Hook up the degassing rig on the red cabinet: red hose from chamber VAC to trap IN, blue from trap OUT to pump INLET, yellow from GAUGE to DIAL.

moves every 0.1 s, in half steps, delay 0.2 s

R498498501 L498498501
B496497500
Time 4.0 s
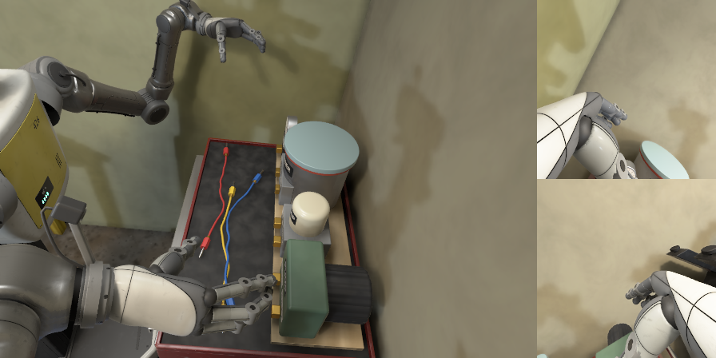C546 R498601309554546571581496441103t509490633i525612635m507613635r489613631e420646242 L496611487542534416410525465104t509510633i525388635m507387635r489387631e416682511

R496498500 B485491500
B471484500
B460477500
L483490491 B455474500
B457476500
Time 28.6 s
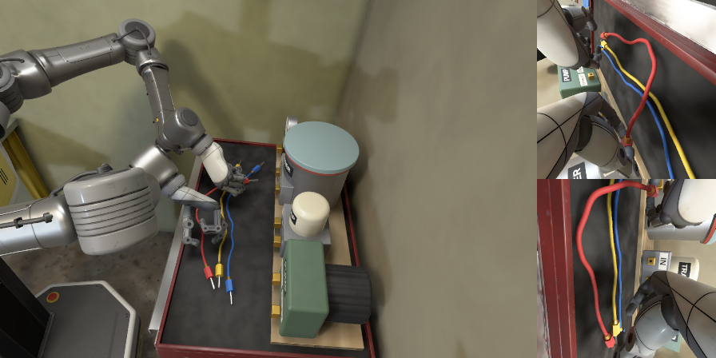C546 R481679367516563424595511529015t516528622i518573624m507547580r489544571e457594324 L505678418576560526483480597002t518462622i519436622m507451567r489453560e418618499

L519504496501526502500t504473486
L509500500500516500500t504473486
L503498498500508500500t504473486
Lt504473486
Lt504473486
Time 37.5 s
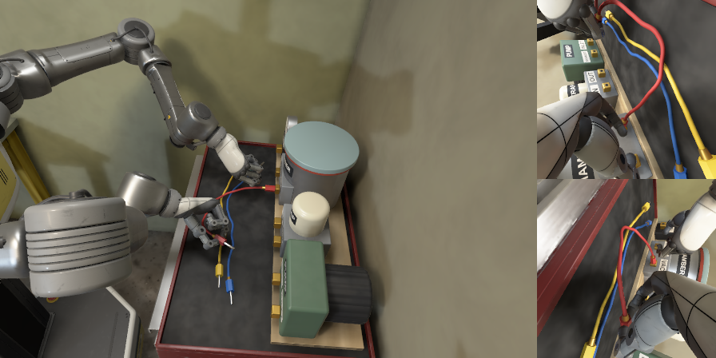C546 R493677372564560451551515585002t518537622i519564622m507549567r489547560e455587306 L512676430572559538462487592015t516472622i518427623m507453580r489457571e415620501

R549502550498464504500t503526487e504514500 L492518534496472498500
R547504538497464502500t503527487i504476487e505514488 L493518532498472497500
R539506520497464502500t503527487e504518479 L495514528498472497500
R530506508498466501500t504527487e503516473 L496510521496476498500
R518504499499474503500t504527486e502516471 L494508515497482499500
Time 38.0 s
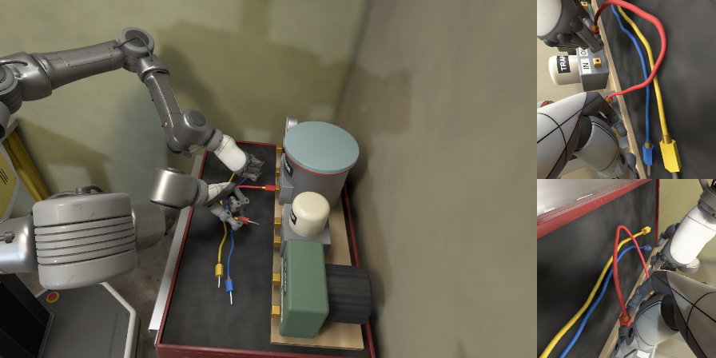C546 R507678386575560473519520596002t518537622i520563623m507549567r489547560e455588306 L510681441560559554438491578015t516472622i518427623m507453580r489457571e414627502

R509502495499484503500t504528486e502514478 L496502509499488498500
Rt504526487i504478487e501508490
Rt503520491i502483491m500500499r500500499
Rt503515494i502488495
Rt502513495i499490496
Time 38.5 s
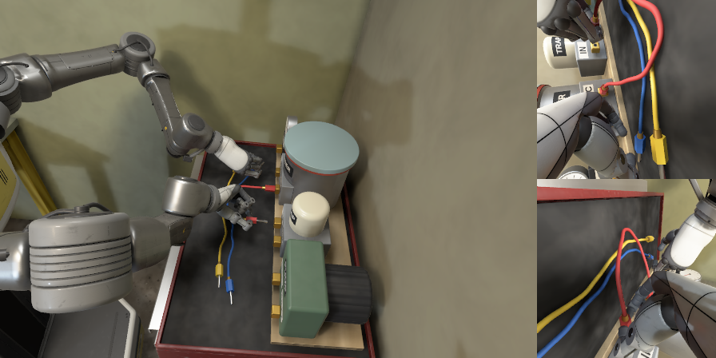C546 R509679386577561480509521597002t518538622i522563623m507549567r489547560e455590302 L510682443557559557433493574015t516472622i518427623m507453580r489457571e414629502

Ri496490495
Rm500500501r500500501
hold
R499498498
R501498497501500497500
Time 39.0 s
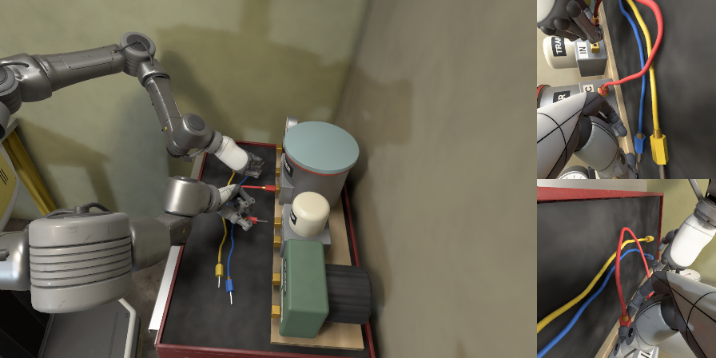C546 R509679386577561480509521597002t518538622i519564623m507549567r489547560e455590302 L510682443557559557433493574015t516472622i518427623m507453580r489457571e414629502

R505500497
R519500496501500497500
R530498497
R530498497
R525498495
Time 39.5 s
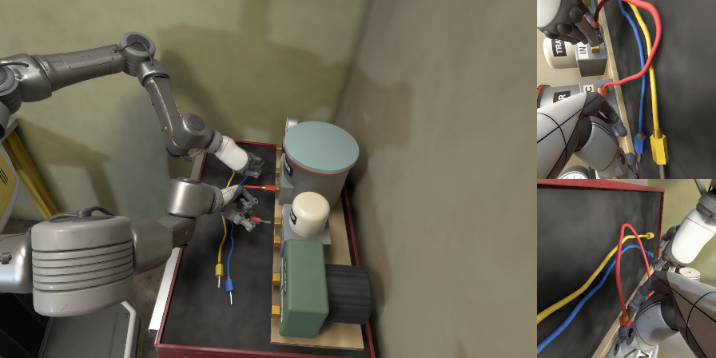C546 R513679386578559480509520597002t518538622i519564623m507549567r489547560e456591302 L510682443557559557433493574015t516472622i518427623m507453580r489457571e414629502

R516498496
R511498496t503514494i502488495
R511500496t503517493i502486494
R512500498t504520491i503484492
R514500497t504523489i504481490
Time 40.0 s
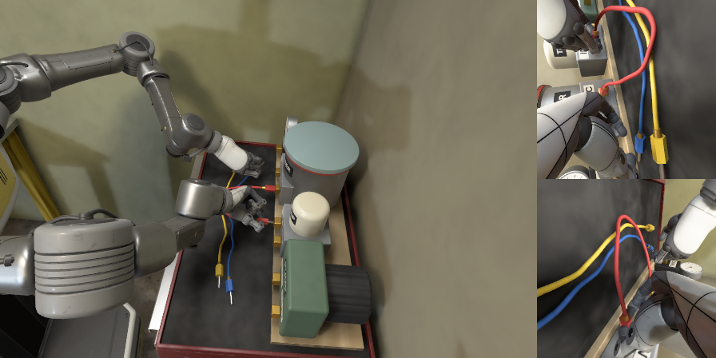C546 R518679386578559480509520597002t518537622i519564623m507549567r489547560e456593302 L510682443557559557433493574015t516472622i518427623m507453580r489457571e414629502

R517498497t504525488i504479488
R523498496t505528487i505477487
R528498496t505528487
R529500495t505528487
R525500495t505528486i505477487
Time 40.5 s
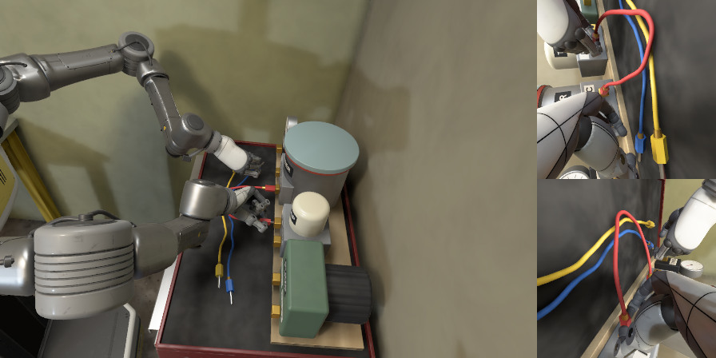C546 R521679385578559480509520597002t518537622i519563622m507549567r489547560e456594302 L510682443557559557433493574015t516472622i518427623m507453580r489457571e414629502

R519498496t503527488i505476486
Rt503527488
Rt503527488
Rt503527488
R516500496t503528488
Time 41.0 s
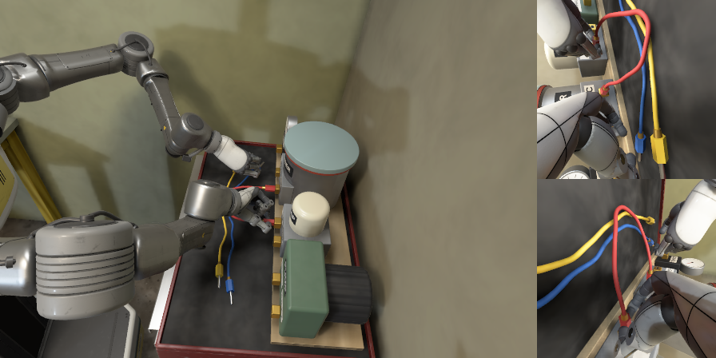C546 R522679385578560481509520598003t517536621i520563622m507549567r489547560e457594302 L509682443557559557433493574015t516472622i518427623m507453580r489457571e414629502

R505500497t503528488
R494500497t503528488e499494507
R492500498t503527487e498492505
Rt503527487i505476485e500498504 L497498499500498500500
Rt503527487
Rt503527487
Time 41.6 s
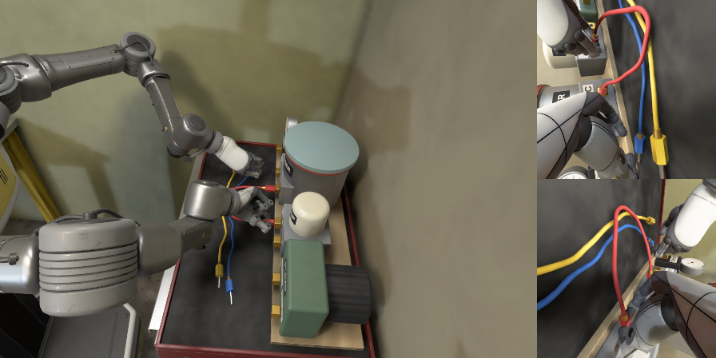C546 R522679385578559480509520597002t517537622i519563622m507549567r489547560e456593303 L510683443557559557433493574015t516472622i518427623m507453580r489457571e414629502

Rt502522490i504480488 L498498497t500499500
R499498498t501509497i502492496 L504512500506502503500t501495500i501504500
R502498499t500499500i499500500 L510528501511502507500
Ri499501500 L507530501508500507500t501495500i501504500
R499496498t500499500 L502524499t501495500i500504500
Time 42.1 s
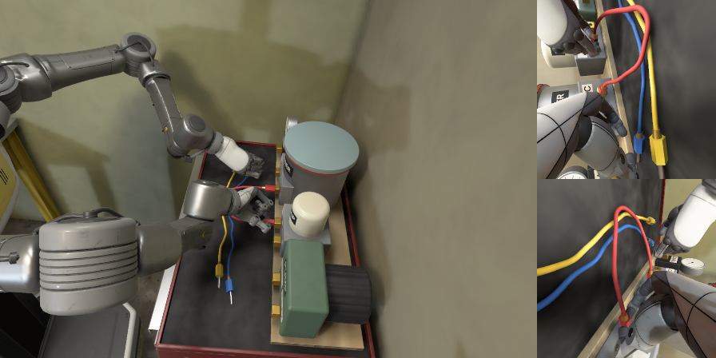C546 R521679385578559480509520597004t517536622i519563622m507549567r489547560e456593303 L511685444555558560433488574010t517468622i518430623m507453580r489457571e416630500

R493488499i500501500 L499512498501500502500t501495500i500504500
R485478502t500498500i500502500 Lt501495500i500504501
R473460506t499494500i499507500m500499503r500499503 Lt500497499i500502499
R465448508t499494500i499508500m500499506r500499505 Lt501487495i502512494m500500498r500500498
R469452506i499506501m500499506r500499506 Lt502477489i504522487m500500496r500500497
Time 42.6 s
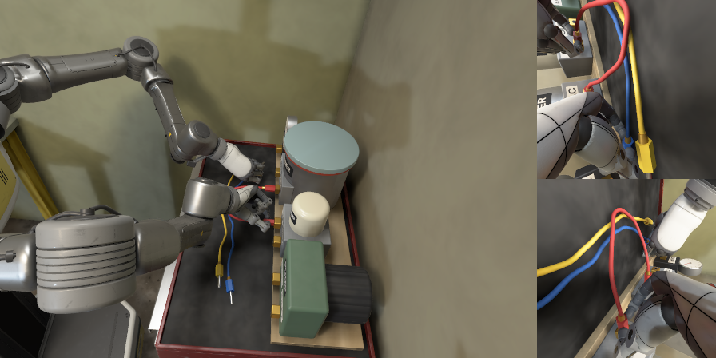C546 R519675386578559480509520597009t517532622i518567623m507548568r489547561e455589303 L512688443554558560433486573004t517463623i518433624m507453580r489457571e417631499

R477466504m500500507r500499506 Lt503473487i505524486r500500497
R487482501m500500506r500499505 Lt503472487m500500497r500500497
Rm500500505r500498504 Lt503472487i503523488m500500497r500500497
Lt503472486m500500497r500500497
Lt503472486m500500497r500499497
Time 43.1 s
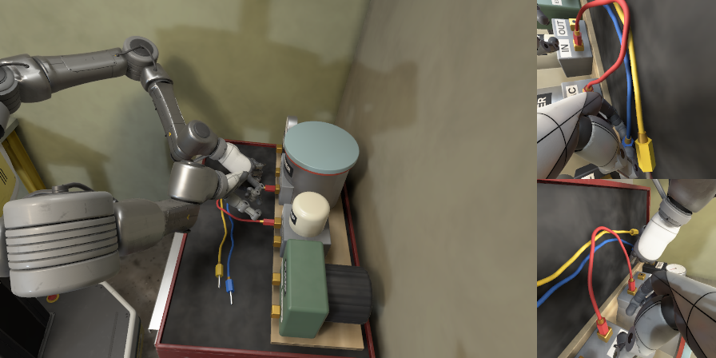C546 R514668387578559480509520597015t516528622i517573624m507547578r489544570e453582303 L511688444554558561433486573001t518462622i519436621m507453575r489457567e417631499

Rm500500501r500500501 Lt504472485m500500497r500499497
R496500493 L497494499t504472485m500500497r500499497
R495500487502502499500 L499482498t504472485m500500497r500499497
R490500474503504501500 L498462492500502500500t503473487i504521489m500499497
R484500459501506502500 L495446480502506499500t502478490i503516492r500499498
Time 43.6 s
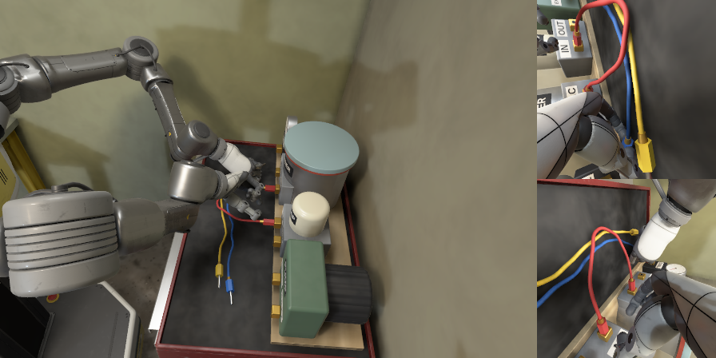C546 R514668387578559480509520597015t516528622i517573624m507547580r489544571e453582302 L511688444554559560433485573001t518462622i519436622m507453570r489455562e417630499

R477504444501506502500 L489448460504514500500t502484493i502511495m500499498r500499498
R474506434501506502500e490500453 L488462442506520503500t501487495i501509497m500499498r500499499e520468482
R472506426501506502500 L488478422508522502500t502487494m500499499r500499500e533478470
R474506425501508502500 L485486405508522502500t502485494i502510496
R473508423501508502500 L482492395508524502500t502487494i502510496m500500501
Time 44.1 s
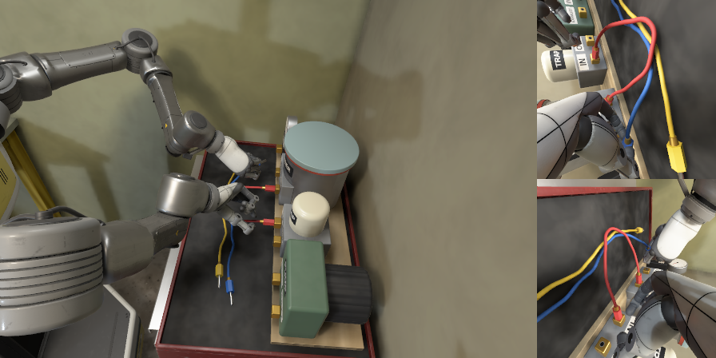C546 R509669374576561477514519597015t516528622i517573624m507547580r489544571e450582289 L510677434560557556442482580002t518462623i519436623m507452567r489454559e420623496

R471506424502508503500 L483490392506526503500t502487494
R470506427500508504500 L481492393506526503500t501487494
R471506429499508503500e480520431 L481492393506524503500t501487495e544488440
R470508427501506502500e475526427 L482494395506524503500t501487495e544486436
R472508426501506502500 L484492394508524502500t502485494i502511495e542488435
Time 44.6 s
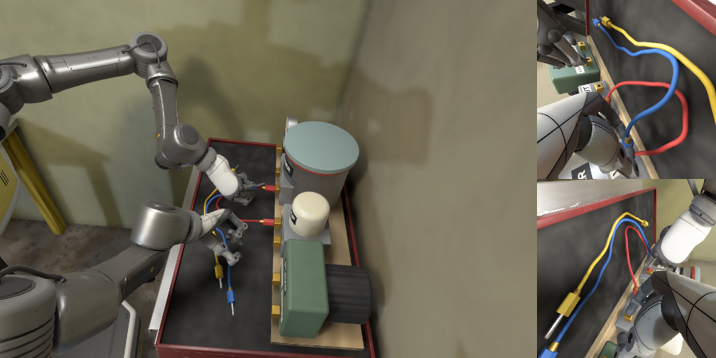C546 R502671354573563473520518596015t516528622i517573624m507547580r489544571e443584271 L507675407570555545462475589003t518462622i519436623m507451567r489453560e431621483

R472508426501508502500 L486496398508524502500t501487494i501509496e538490433
R473506428501508502500 L491498406506524503500t502485493i502511495
R472504431501508502500e459522436 L500504422506526503500t502482492i502513494
R472506433499506503500e456526438 L508512441506526503500t503480491i503516492
R476506442499506503500 L513516463505524502500t503477489i503518490
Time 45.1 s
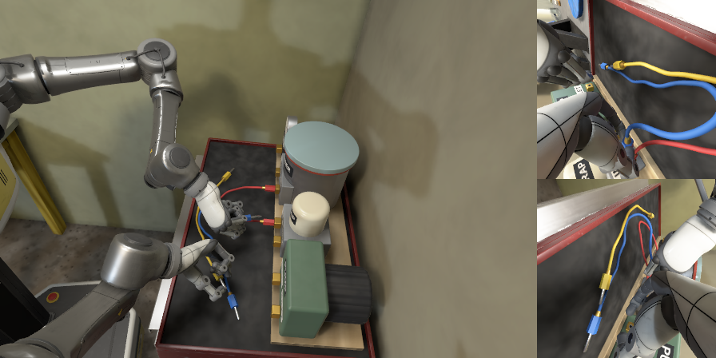C546 R494674333570564469526517595015t516528622i517573624m507547580r489544571e433589253 L504675377578554532485467593002t518462622i519436622m507451568r489453560e440618466

R481504454501506502500 L515516482505522502500t503475488i503521489
R486500471501506502500 L513512495504518502500t504472486i504523487
R490500483 L508508502503512501500t504472486
R495500491 L502502503500506500500t504474487i504522488
Lt503479490i503517492m500500499
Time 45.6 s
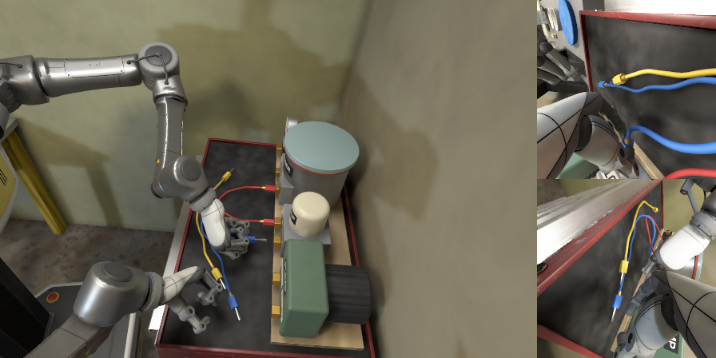C546 R489675322568566467530517594015t516528622i517573624m507547580r489544571e424591243 L508679371581554521501462593002t518462622i519436622m507451568r489453560e441617463

L498498501t502484493i502511495m500499498r500499499
Lt502487494i502509497m500499499
Lt502487494
Lt502487494m500501501r500501501
R498496504 L498498504
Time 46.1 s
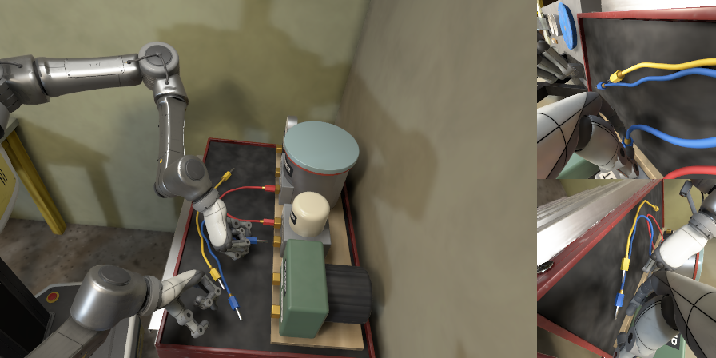C546 R489675321567566466530517594015t516528622i517573624m507547580r489544571e424592243 L509679371582554520503462593003t518462622i519435623m507450566r489452559e441617463

R496496505 L497498506
hold
hold
hold
L501496502502506499500
